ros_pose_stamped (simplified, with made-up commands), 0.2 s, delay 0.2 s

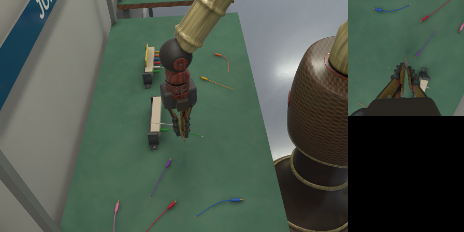R 530 319 115, 0 0 -100, 87 49 1, 8. Base. Camera 336 948 879, 22 -65 -73, -97 -25 -7
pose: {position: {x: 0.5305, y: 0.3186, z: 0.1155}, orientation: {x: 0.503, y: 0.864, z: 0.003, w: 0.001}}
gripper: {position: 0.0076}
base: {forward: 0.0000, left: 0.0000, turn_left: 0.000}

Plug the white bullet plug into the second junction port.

pose: {position: {x: 0.5379, y: 0.2606, z: 0.1091}, orientation: {x: 0.735, y: 0.678, z: 0.001, w: 0.002}}
gripper: {position: 0.0000}
